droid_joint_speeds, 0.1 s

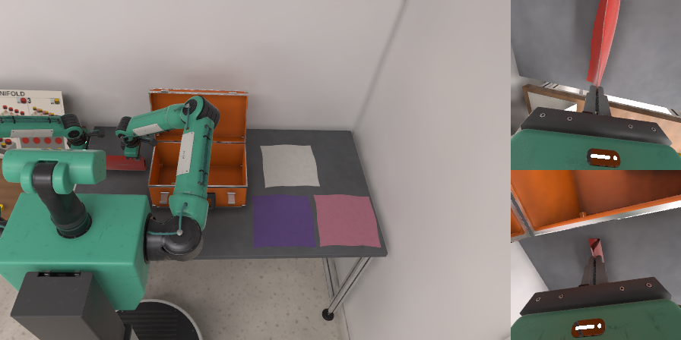R joints 106 6 -128 87 -81 53 -14, 630 10 104, 18 1 -98, -98 0 -18, 3. L joints 102 38 -122 99 87 -59 -29, 630 214 103, 17 -1 -99, -99 1 -17, 3. Torso joints 709. Base. Camera -436 -363 1329, 64 -8 -77, -3 -100 8

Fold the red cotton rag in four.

[-0.13, 0.10, 0.06, 0.39, -0.84, -0.01, 0.75, 1.00, -0.04, 0.10, -0.15, 0.37, -0.64, 0.19, 0.57, 0.95, 0.005, 0.000, 0.000, 0.00]
